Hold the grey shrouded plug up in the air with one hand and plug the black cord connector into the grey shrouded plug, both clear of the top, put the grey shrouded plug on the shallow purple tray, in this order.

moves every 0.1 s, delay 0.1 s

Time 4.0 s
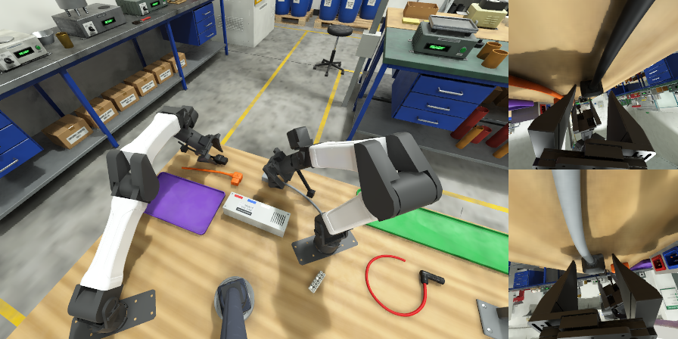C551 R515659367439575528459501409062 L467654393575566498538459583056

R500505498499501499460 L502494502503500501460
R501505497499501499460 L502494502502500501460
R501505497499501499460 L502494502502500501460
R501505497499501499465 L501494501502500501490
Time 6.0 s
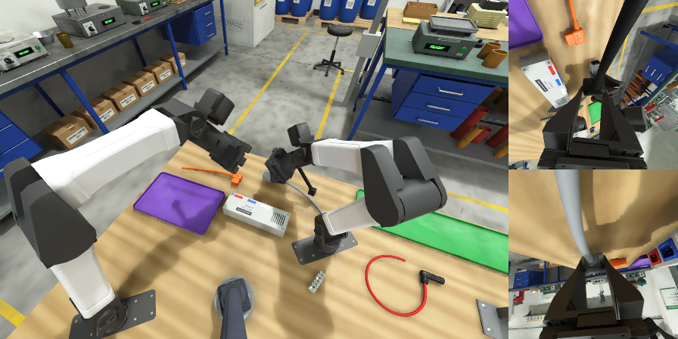C551 R516653367440574528459502409034 L486618354548583530553446565034

R492428475510488500500 L493452456538473484500
R484449456512482498500 L483457454536472478500
R477468445515477497500 L475464454533472473500
R473478445519475497500 L467470456529472469500
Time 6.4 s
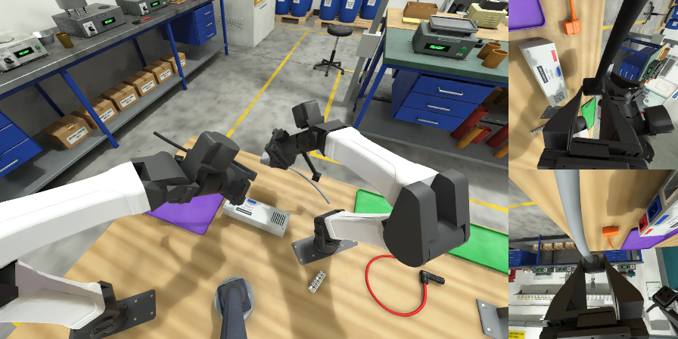C551 R512630363434568533469515406034 L486610335546565560539424552034

R473482450522475498500 L461476458525473465500
R474488453523477498500 L455483460521473461500
R474489458524478498500 L451490463517475459500
R472487462526479499500 L451494467514477460500
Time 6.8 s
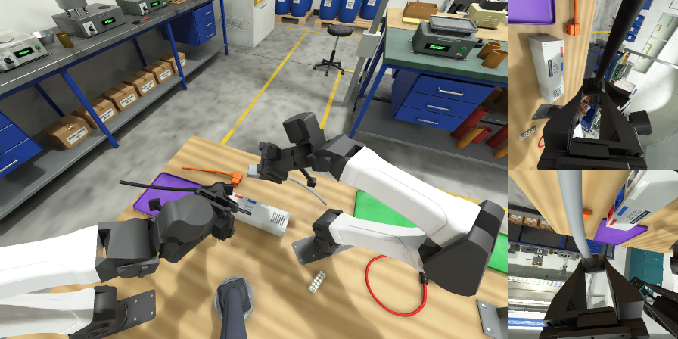C551 R501623346425561525497534406034 L477609319547539579510409539034

R470482467528479501500 L453498470511479463500
R466475470530480503500 L461497477509482468500
R465469472531481505500 L468497483507485474500
R466466475529483506500 L477496491505488481500
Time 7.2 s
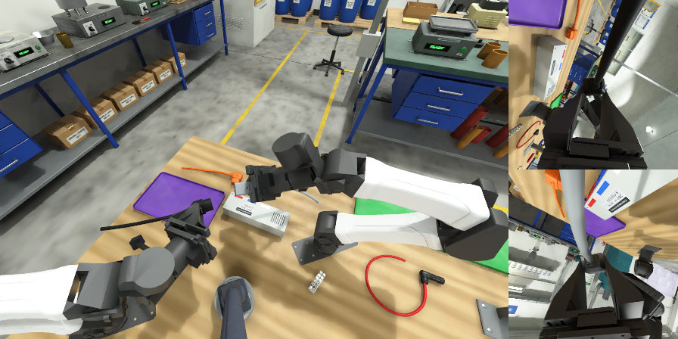C551 R492619331419556515522553418034 L465611309544518588479407530034

R470465480526487507500
R475467487522490508500
R479468492518494508500
R484471498513497508500 L496497500
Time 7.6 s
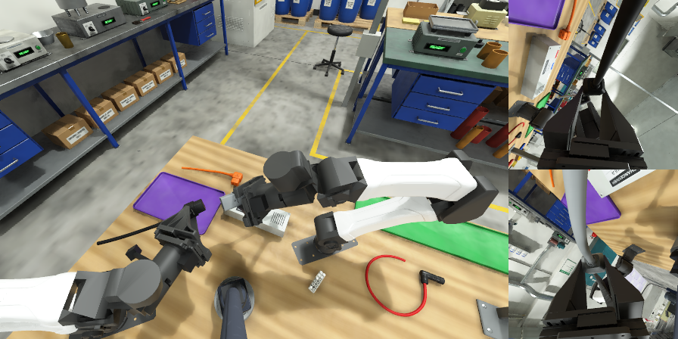C551 R485615321416553511535569436034 L461610308539511591467409525034

hold
hold
hold
hold
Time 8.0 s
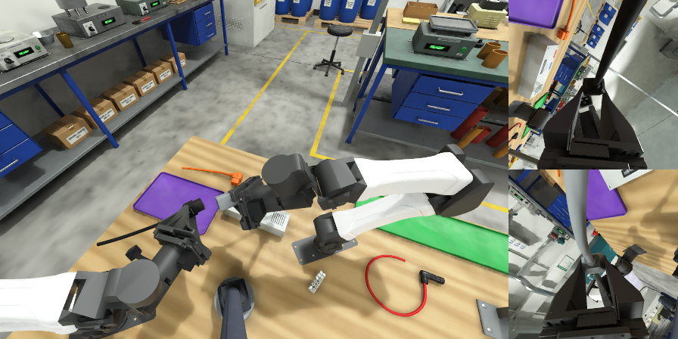C551 R483613321414550513534573442034 L461610308538510592466409524034

hold
hold
R493494502502499503500 L504495500496500496500
R493503503502499502500 L510490500491502494500
R493506506501499501500 L515487500487503493500
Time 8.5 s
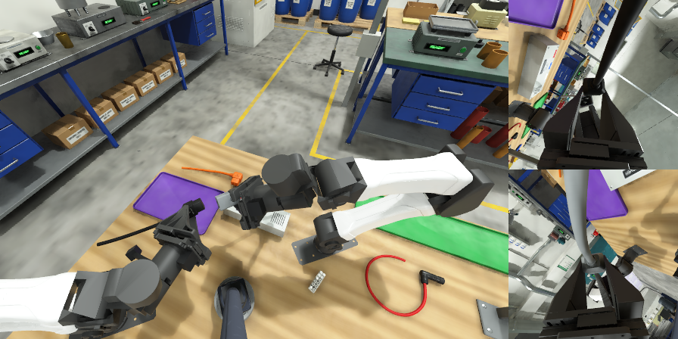C551 R483613321414550513534574442034 L461610308538510592466409525034

R493508507 L519485500485504491500
R494508507 L518490501487504493500
R494504505 L515497502491503496500
R494501502 L511502501
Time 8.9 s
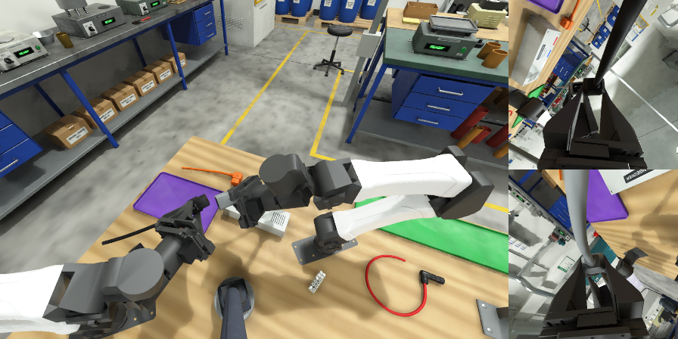C551 R482615323415551514534574442034 L466604309542516590458416534034

L508501501497502499500
hold
hold
hold
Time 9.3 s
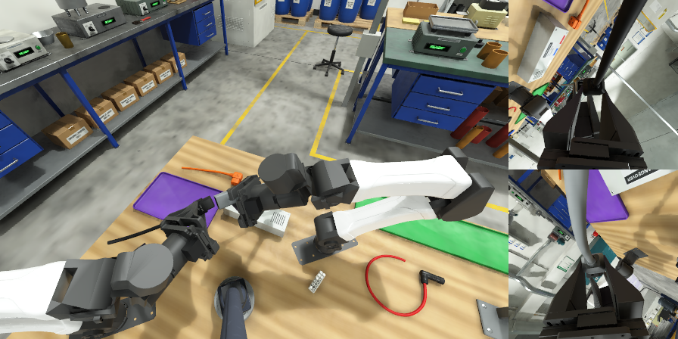C551 R482615323415551513535574442034 L468606309543520588459417539034

L505495502499499497500
L508495504
L510495505
R496499501 L511495506
R496498501501499502500 L509501504500500498500
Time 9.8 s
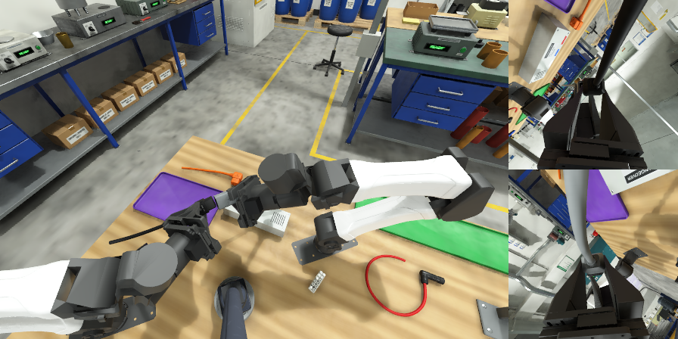C551 R482615323415550513535574442034 L469607309543521588460417539034

L507507502500501498500
R495497500501498502500 L506509501
L506512500500501498500
R494496498501497503500 L506513499499500499500
